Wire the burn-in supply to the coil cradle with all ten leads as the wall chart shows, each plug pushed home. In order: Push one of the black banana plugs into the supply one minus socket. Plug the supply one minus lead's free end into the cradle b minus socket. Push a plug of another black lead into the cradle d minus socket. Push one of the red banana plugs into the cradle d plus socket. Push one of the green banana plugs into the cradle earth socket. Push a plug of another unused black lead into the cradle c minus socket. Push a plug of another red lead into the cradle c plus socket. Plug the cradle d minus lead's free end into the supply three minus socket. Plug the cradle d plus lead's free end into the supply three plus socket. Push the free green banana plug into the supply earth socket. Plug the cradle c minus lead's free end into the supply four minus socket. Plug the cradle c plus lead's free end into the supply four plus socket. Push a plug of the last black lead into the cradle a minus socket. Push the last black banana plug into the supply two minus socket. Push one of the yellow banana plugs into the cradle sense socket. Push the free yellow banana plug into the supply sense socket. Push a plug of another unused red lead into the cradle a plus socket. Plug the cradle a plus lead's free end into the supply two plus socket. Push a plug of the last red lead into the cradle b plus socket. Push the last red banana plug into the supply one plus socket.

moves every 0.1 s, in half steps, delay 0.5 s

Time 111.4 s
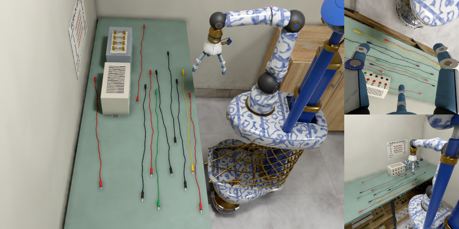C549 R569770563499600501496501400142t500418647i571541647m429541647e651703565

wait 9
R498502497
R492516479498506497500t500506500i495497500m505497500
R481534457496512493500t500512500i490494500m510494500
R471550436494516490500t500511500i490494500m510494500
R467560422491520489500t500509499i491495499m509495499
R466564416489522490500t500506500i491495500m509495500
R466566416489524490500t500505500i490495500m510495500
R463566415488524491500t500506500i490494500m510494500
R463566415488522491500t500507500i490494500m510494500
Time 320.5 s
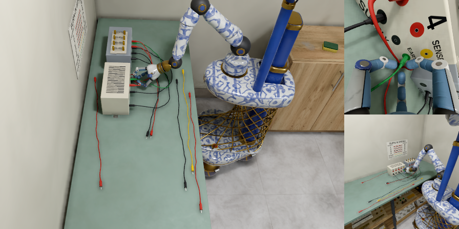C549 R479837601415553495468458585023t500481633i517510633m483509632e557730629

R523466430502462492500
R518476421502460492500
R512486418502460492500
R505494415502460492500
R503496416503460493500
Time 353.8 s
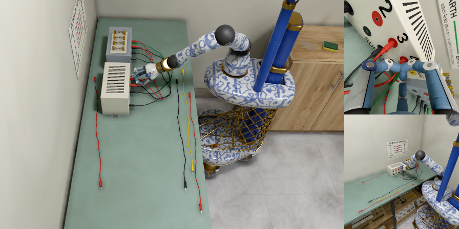C549 R476824588414551495469457585000t500492630i505501629m496506630e583733573

R487508501
R482508501
hold
hold
R494508501t500498501i504505501m496499499e499508494
R507508503t500491501i509507501m491502499e507504491
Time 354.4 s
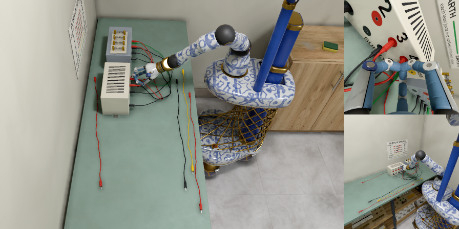C549 R477824588414551495469457585000t500491632i505501632m495507634e583733573

R508508502t500487502i511508501m489503499e503502493
Rt500487502m490503500e501502497
Rm495502500
hold
hold
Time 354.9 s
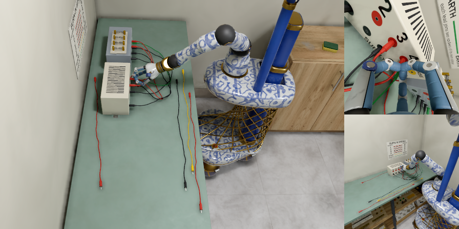C549 R477824588414551495469457585002t500490632i506503632m493507634e583733573

Rt500500499m501500500
R502500499t500501500
Rt500502500
hold
Rt500501500
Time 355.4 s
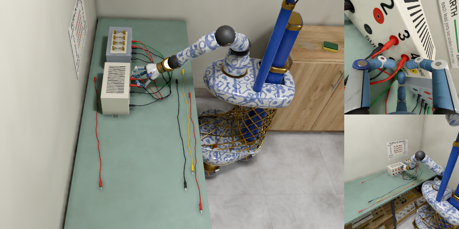C549 R477825588414551495469457585025t500477633i516509633m483510633e583733572

Rt500501500
Rt500501500
R510490501500500496500
R526472501501500486500
R544458504503500477500
R557454505502502473500
R558464507501512474500
R552480509499526482500
R546494507500536488500
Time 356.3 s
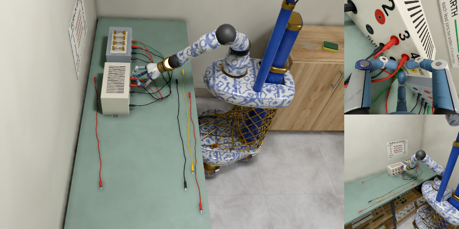C549 R479824588416553495468458585022t500481632i516510633m484510633e584732573

R545500508500540493500
R545504508499542494500
R542508507499542494500
R539512507500540493500
R539518507499540494500e526538454
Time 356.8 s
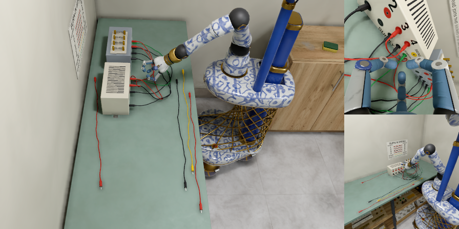C549 R493816590427568505471464589022t500481632i516510633m484510633e597717585

R537522508499542494500e517538459
R536524509498542492500e511540461
R535524507496540493500e507538465
R535526507496540493500e503534470
R533524508497540495500
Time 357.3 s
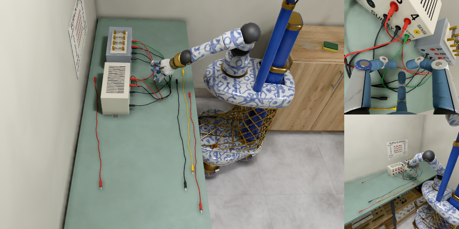C549 R505818593438573528502466594022t500481632i516510633m484510633e610725570

R534524510495540496500
R536522509494538494500
R536522509494538494500
R536522509495540496500
R537520511493540497500
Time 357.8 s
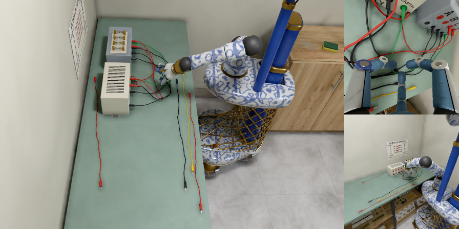C549 R515825596456577546535468588022t500481632i516510633m484510633e613735560

R538518512493540497500
R539516511493540497500
R538516510493538497500
R536516509493538497500
R526512508495530499500
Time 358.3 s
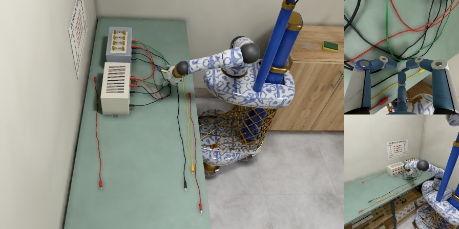C549 R525831598477581554564470571022t500481632i516510633m484510633e611742555

R514504503
hold
hold
R498500501
hold
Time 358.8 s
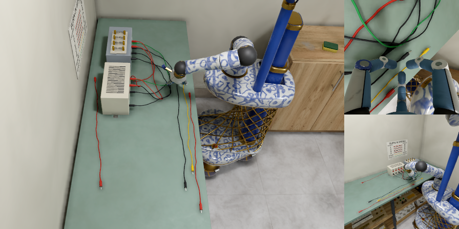C549 R535835601497584554584473547022t500481632i516510633m484510633e609745554

hold
R499500503
hold
hold
hold
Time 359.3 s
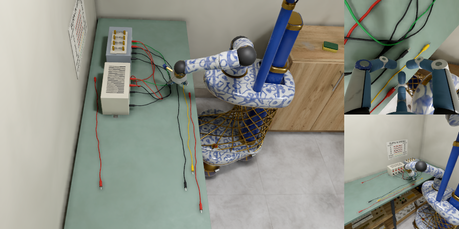C549 R536836601499585553586473544022t500481632i516510633m484510633e608745554

R502520515500496500500t500505500i496498500m503498500
R504540530498492501500t500502499i497498498m503498498
R505544532498494501500t500501500i498499500m502499500
R504538526500496500500t500500499i499499499m501499499
R501532518t500503499i497498498m503498498
R500528512t500499500i500500501m500499500
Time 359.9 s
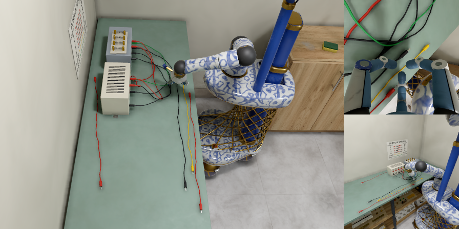C549 R536836602499585553585473545022t500481632i516510633m484510633e608745554

R500516504t500501500i498499499m502498499
Rt500500502i500500502m500500502
R501506502t500503502i501501501m502498502
Rt500504501m503498501
Rt500505500m504497500
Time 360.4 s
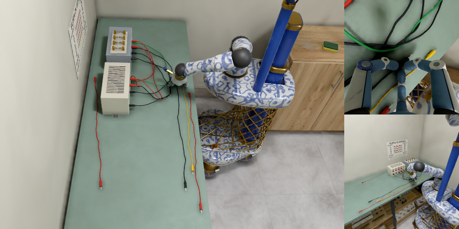C549 R537847609497585553583473548014t500485631i512507631m488507631e603748553

Rt500502500i501500501m504497500
Rt500501500i500499500m501499499
Rt500503498i496497498m504497497
Ri495497498m505496496
hold
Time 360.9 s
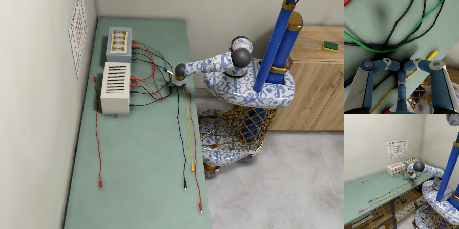C549 R537847609496585553583474548010t500488632i513508632m490506633e603748553

hold
hold
R502494503t500505497i495497498m507495495
R501480502i495497497m507495494
R501462497i496498498m506496495
R501450490t500504498i499499500m505496496
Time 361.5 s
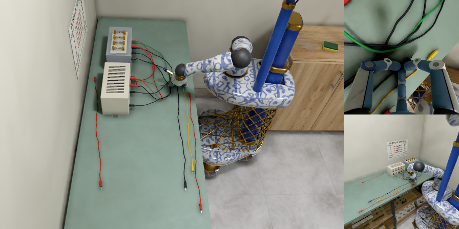C549 R537848609496585553583474549008t500488632i512507631m491506633e603748553

R501444486500500500500
R501442486t500504497i499499500m506495495
R500462493t500505497i498499500m507494495
Rm507494494
Ri499499500m506495495
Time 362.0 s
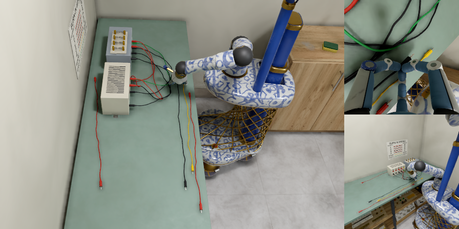C549 R537842608496585553583473549003t500490632i507505628m492506633e604746554

R500500500t500504498i500500501m505495496
hold
hold
hold
R502500499
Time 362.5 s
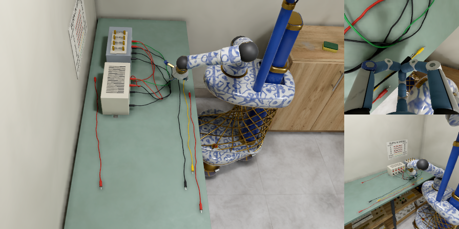C549 R537833606496585553583474549002t500490632i507504629m492506633e610741556

hold
hold
hold
R490486506500484500500
R479474512502468499500
R475468517503462501500
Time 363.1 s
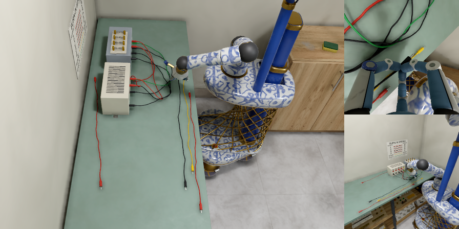C549 R538833606496585553583473548002t500490633i507504629m492506633e610741556

R476470519503462501500
R473472521501462502500
R470476520502460503500
R468480521504460502500
R467482522504462502500t500505497i499499500m507494495
R464486526502462503500i498499499m507494494
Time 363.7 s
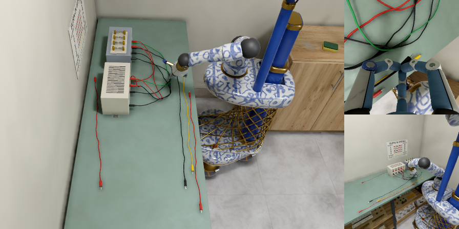C549 R534828608487584552573473562002t500490633i507504629m492506633e612737559

R464490526502460503500i499500500m506495495
R464496526502460503500i498499500m507494495
R464500526502462503500t500506497i498499499m508494494
R464502526501462502500t500506496i497498498m508493493
R464502526501462502500t500507496m509493493
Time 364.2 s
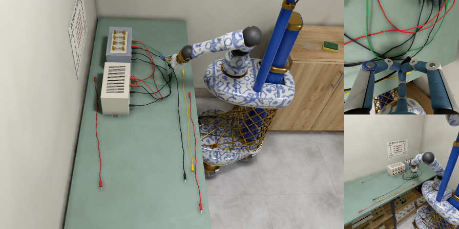C549 R524822614467583545544472585002t500490633i507504629m493506633e611725570

R464502526499460503500
R464502526499460503500
R463502527499460503500
R463502527499462503500
R464500526499462503500
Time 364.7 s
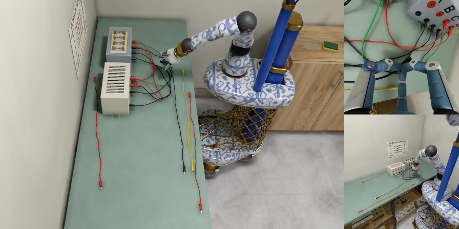C549 R514821620451582531512470595002t500491633i506503630m493506634e602715586

R466500525499464503500e469494600
R463504524498464504500e470502593
R461510521498466504500e465510593
R457520521498476501500e456518571
R451530520e447528539
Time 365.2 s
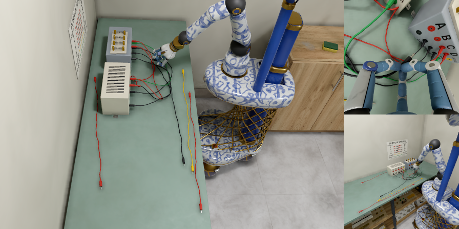C549 R505823626443581515481470593001t500491633i506503630m493507634e592710606

R452544513e437534512
R456552505e437538496
R464552503e441538487
R469550500
R479532501
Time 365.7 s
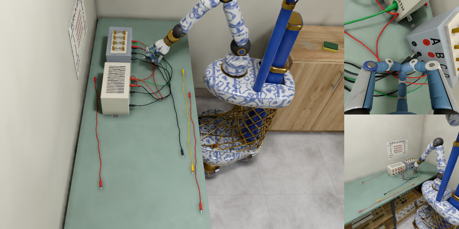C549 R494824632439579497456468584001t500491633i506503630m493507634e583711628

hold
R500502500t500506496i497499499m508493494
Rt500505497i498499500m507494495
hold
Ri498499499
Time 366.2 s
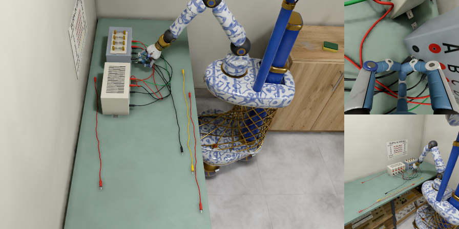C549 R483837633439579496454469583001t500491633i506503630m493507634e568721629

R497498499500502500500t500506496m507493494
R486500497500506496500
R479498496499510491500
R477498497
R483498499501502497500
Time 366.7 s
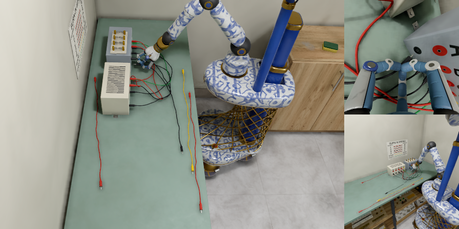C549 R482839634439579496455469584001t500491634i506503630m493507634e566722628

hold
hold
hold
R500502500499498514500
R500502500499498529500t500508494i495497496m511492491
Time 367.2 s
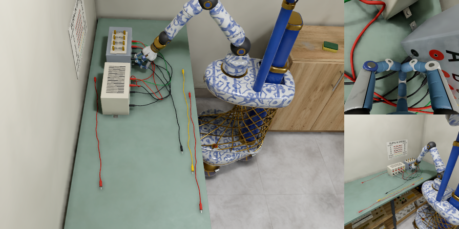C549 R479839633442582499458471586001t500491634i506503630m493507634e565723629

R497500499499496533500t500512491i490495492m515489486
R498498504500496535500t500515488i487493488m519487481
R498498504498496536500t500516487i486492487m521486479
R497498502499498533500i486492487e474534472
R492498502499498526500
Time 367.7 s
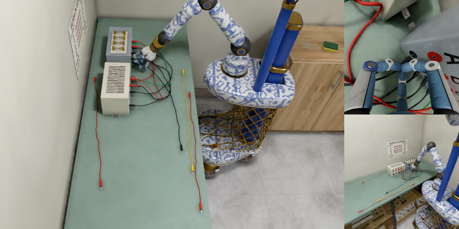C549 R478839633440580498458470586001t500491634i506503630m493506635e564724627

R490500499500498519500
R487500501
R480498498
R476498498
R473500498
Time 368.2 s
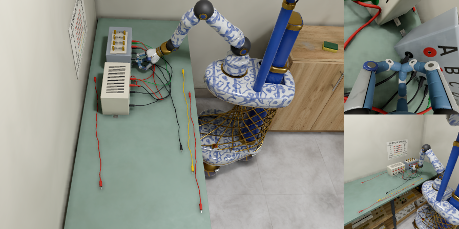C549 R477838633419558495466460585000t500492633i505503630m493507634e559730615

R473500498
hold
hold
hold
hold
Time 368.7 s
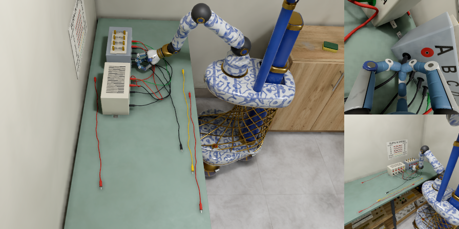C549 R476838633415552494469457585001t500491633i505503630m492507634e556733614

R500498500m521486480
R512498500t500512491i490495492m517489485
R513500502t500501496i500500498m504496493
Rt500491500i510506502m493502497
Rt500489501i511507503m490503499
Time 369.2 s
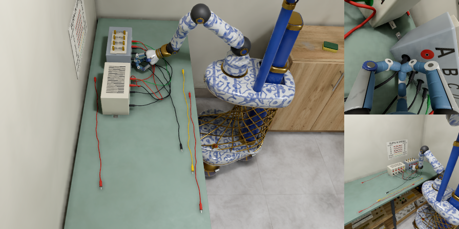C549 R475838633415552494469457585001t500491633i505503629m492506634e556733614

Rt500490500m489504500
Rt500496500m495502501
R500500500t500500499
hold
R507490500500500496500t500501500
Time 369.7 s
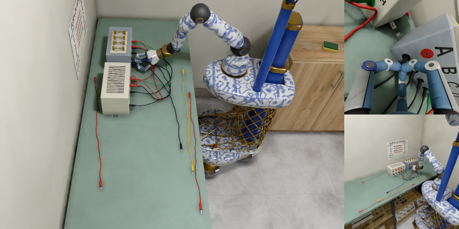C549 R476838633414551494469457585004t500489632i507504629m492506632e556733614

R523472500501500486500
R539456500501500478500
R550448493502500473500
R549444477501494478500
R544444453500480493500
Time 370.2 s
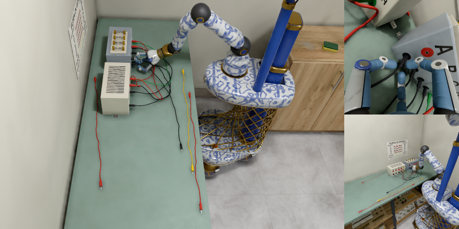C549 R476838633414551494469457585022t500481632i516510633m483509632e557733614

R537452429499470503500e558466507
R538464412498464508500e544476499
R539482402498462508500e527486495
R540498399497460507500e509496492
R541508398496460505500
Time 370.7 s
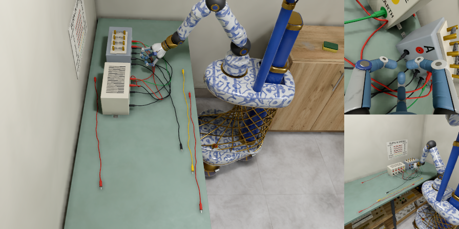C549 R488826630424565492459462583022t500481633i516510633m483509632e573717618

R543512397496462505500
R543514397496462505500
R540514396497460502500
R540512399498460501500
R541512398501462497500
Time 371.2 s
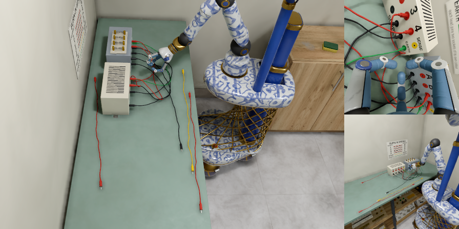C549 R498820605427560467437460567022t500481633i516510633m483509632e583712618

R540512396502462496500e495508473
R540512396504462495500e494508471
R540510396506462494500e495510473
R540510399509462495500e496510474
R540510399509462495500e494510475
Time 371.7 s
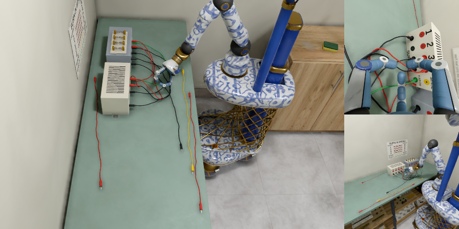C549 R509824578441557443419459542022t500481633i516510633m483509632e581713614

R539510402510462494500e493512474
R537508403513464494500
R536510404516466495500
R537512406519466496500
R535514407519466496500
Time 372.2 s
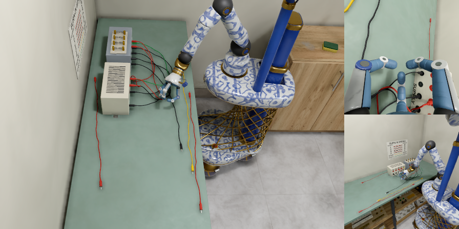C549 R521827550465563431408461510022t500481633i516510633m483509632e580715606

R535516407518466499500
R536518408518466499500
R534518417517470501500
R528516430515476502500
R518510452510484501500
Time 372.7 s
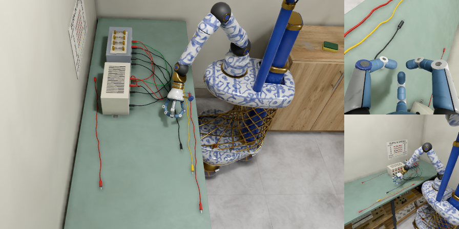C549 R531830524491574434409467475022t500481633i516510633m483509632e578720598

R508504479504492500500
hold
hold
hold
R504522491501502502500t500505500i497498500m504498500
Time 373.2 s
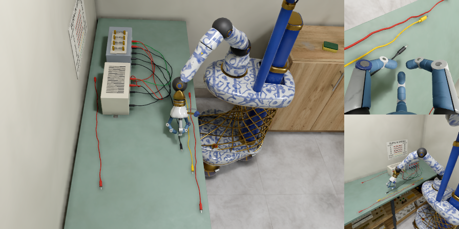C549 R540835503507584446420473447022t500481633i516510633m483509632e580729580

R510542482t500502499i497498498m503499499
R511546479t500501500i498499500m502500500
R506536487498502501500t500500499i499499499m501500499
R504532491t500503499i497498498m503498498
R502528492t500499500i500499500m500499500
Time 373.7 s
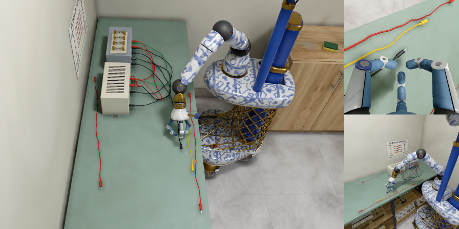C549 R541836501508585447421474445022t500481633i516510633m483509632e580730578

R501516495t500501499i498499499m502498499
Rt500501501i500500501m500500501
Rt500503501i497498501m503498501
Rt500503502i499500502
Rt500504501i501501501m503498501
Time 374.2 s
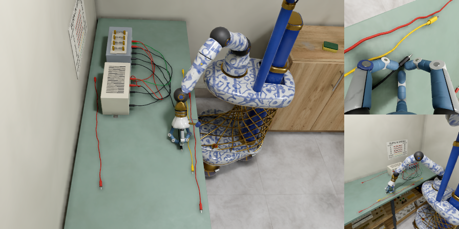C549 R543847497507585447420473446014t500485632i512507631m487508631e578736573

Rt500499501m504498501
Rt500498500m504498500
Rt500501499i500499500m501499499
Rt500504498i496498498m502498497
Ri495497497m503498496
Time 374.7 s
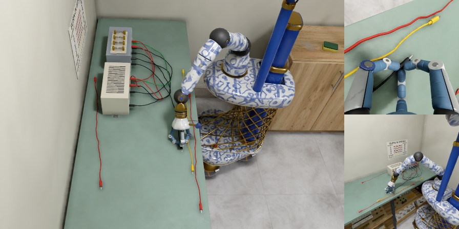C549 R543848497507585447420473446010t500487633i512507632m490506632e578737573

hold
Ri497498499
hold
hold
R498492501i499500501m504497497
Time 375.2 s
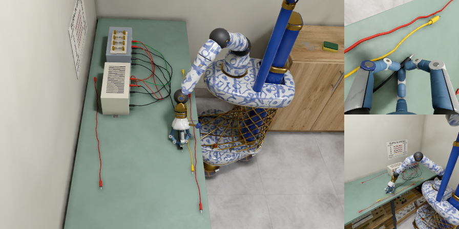C549 R543848497507585447420473446008t500488632i512507632m491505632e578738573

R498478501
R499462505t500504498i498498499
R499450510i497498498
R498442513m505497497
R498440513
R501460509t500504498m505496496
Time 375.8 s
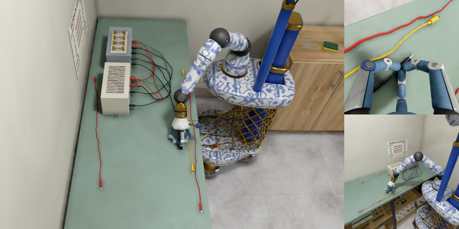C549 R543847497507585447420473446006t500489632i510506631m491505632e578737573

hold
R500500500m505496496
Ri499499500
hold
R496492505497506499500
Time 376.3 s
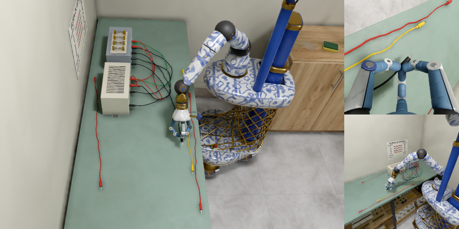C549 R542833500507584447420473446004t500490632i508505629m492506633e583730577

R489478516490518499500
R483466529486528499500
R479464538484534500500
R477468539484536500500
R474472542484536500500
